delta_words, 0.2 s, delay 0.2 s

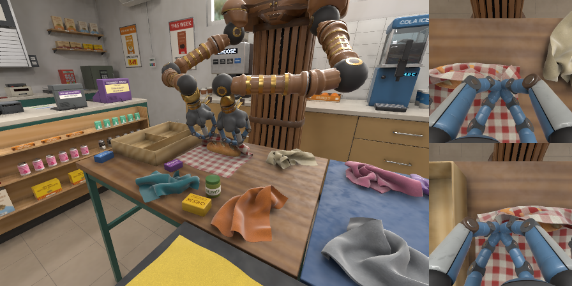R -44 311 919, 24 90 36, 23 31 -92, 4, tips 0 -14 176, 11 0 174, 0 9 173, -12 1 175. L 99 309 824, 25 90 36, 94 -31 13, 5, tips 0 13 175, 10 0 173, 0 -11 174, -9 1 173. Base. Camera 391, -1 36 93, 100 2 0

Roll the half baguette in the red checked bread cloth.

R left 8 down 16 near 12 tipaway 6 tipright 4 close 4t500509495i488500493m500489493r513500493 L left 8 down 16 near 13 tipaway 6 tipright 4 close 5t500493496i490500494m500511493r509499494 B500500500
